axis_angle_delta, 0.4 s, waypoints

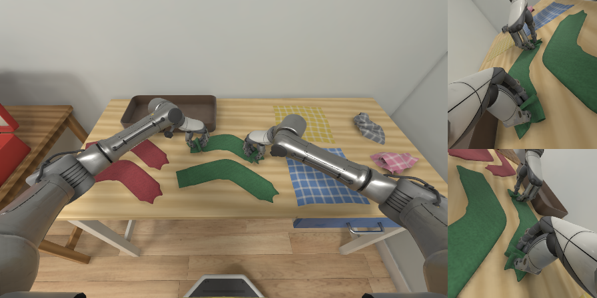R 624 -121 837, 0 0 -100, 61 79 0, 19, tips 15 31 135, 25 67 136, 6 67 135, -11 64 131. L 682 111 837, 0 0 -100, -29 96 0, 21, tips 15 -29 134, 25 -66 135, 7 -65 135, -11 -65 131. Base. Head 0 50. Camera 131 0 1467, 64 0 -77, 0 -100 0

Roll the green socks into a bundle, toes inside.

right position: 0.3 0.3 -0.3; rotation: -0.79 0.62 -0.04 0.2; gripper: 0.3; thumb: 0.2 0.9 0.0; index: 0.0 -0.9 0.0; middle: 0.0 -0.8 0.0; ring: 0.0 -0.9 0.0
left position: 0.1 -0.4 -0.4; rotation: 0.84 0.55 -0.03 0.2; gripper: 0.7; thumb: 0.1 -0.8 0.0; index: 0.0 0.8 0.0; middle: 0.0 0.8 0.0; ring: 0.0 0.8 0.0
base: 0.0 0.0 0.0
